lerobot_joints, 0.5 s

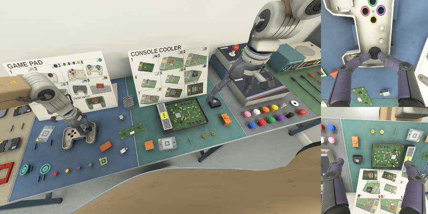R joints -37 136 40 130 -61 22 75, 307 -326 270, 0 0 -100, 0 100 0, 126, tips 0 -74 146, 0 74 147. L joints 87 24 -125 75 -54 5 -36, 431 270 33, 0 0 -100, 100 0 0, 14, tips 0 15 146, 0 -16 146. Torso joints 632. Base. Camera 85 -18 629, 53 -14 -84, -25 -97 0
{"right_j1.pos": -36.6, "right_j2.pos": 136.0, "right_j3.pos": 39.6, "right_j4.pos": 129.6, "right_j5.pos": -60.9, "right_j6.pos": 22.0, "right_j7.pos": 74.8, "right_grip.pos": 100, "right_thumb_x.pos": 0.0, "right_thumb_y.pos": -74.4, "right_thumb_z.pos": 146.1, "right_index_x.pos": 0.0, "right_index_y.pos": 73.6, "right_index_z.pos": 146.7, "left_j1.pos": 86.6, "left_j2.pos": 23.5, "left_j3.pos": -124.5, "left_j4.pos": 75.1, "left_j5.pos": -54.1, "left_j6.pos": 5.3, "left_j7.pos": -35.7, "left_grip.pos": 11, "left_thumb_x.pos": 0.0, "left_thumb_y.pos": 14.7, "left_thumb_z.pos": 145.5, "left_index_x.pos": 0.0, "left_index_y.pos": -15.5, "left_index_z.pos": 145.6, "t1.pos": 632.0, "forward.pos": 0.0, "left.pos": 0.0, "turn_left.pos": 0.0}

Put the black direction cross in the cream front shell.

{"right_j1.pos": -36.6, "right_j2.pos": 136.0, "right_j3.pos": 39.6, "right_j4.pos": 129.6, "right_j5.pos": -60.9, "right_j6.pos": 22.0, "right_j7.pos": 74.8, "right_grip.pos": 100, "right_thumb_x.pos": 0.0, "right_thumb_y.pos": -74.4, "right_thumb_z.pos": 146.1, "right_index_x.pos": 0.0, "right_index_y.pos": 73.6, "right_index_z.pos": 146.8, "left_j1.pos": 86.3, "left_j2.pos": 23.4, "left_j3.pos": -124.6, "left_j4.pos": 74.7, "left_j5.pos": -53.9, "left_j6.pos": 5.3, "left_j7.pos": -35.9, "left_grip.pos": 18, "left_thumb_x.pos": 0.0, "left_thumb_y.pos": 21.6, "left_thumb_z.pos": 146.0, "left_index_x.pos": 0.0, "left_index_y.pos": -20.2, "left_index_z.pos": 146.2, "t1.pos": 632.0, "forward.pos": 0.0, "left.pos": -0.3, "turn_left.pos": 0.0}
